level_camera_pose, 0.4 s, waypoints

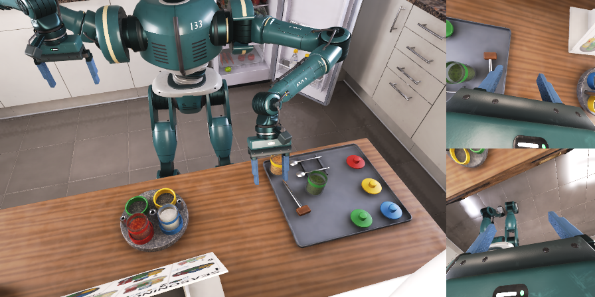R -424 457 686, 0 100 0, -99 0 -10, 110. L 122 656 491, 8 85 -53, -99 0 -15, 72. Base. Camera 785, -1 73 68, 100 2 0
R394614422500600500401500490110 L530664373508585447401500485072 B500500500

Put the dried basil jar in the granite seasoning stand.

R394614421500600500401500490110 L569670384522583449408500461072
